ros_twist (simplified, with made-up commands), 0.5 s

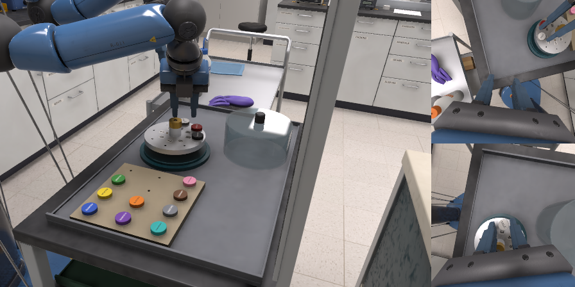R 508 -53 95, -3 36 -93, 99 12 1, 30. L 449 134 158, 27 -22 -94, -62 -78 0, 40. Base. Camera 591 -760 417, -1 87 -50, 100 5 6

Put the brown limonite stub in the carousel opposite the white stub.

right_twist: {linear: {x: 0.020, y: -0.195, z: 0.064}, angular: {x: -0.03, y: 0.01, z: -0.91}}
right_gripper: {position: 0.034}
left_twist: {linear: {x: 0.000, y: 0.000, z: 0.000}, angular: {x: 0.00, y: 0.00, z: 0.00}}
left_gripper: {position: 0.040}
cmd_vel: {linear: {x: 0.000, y: 0.000}, angular: {z: 0.000}}
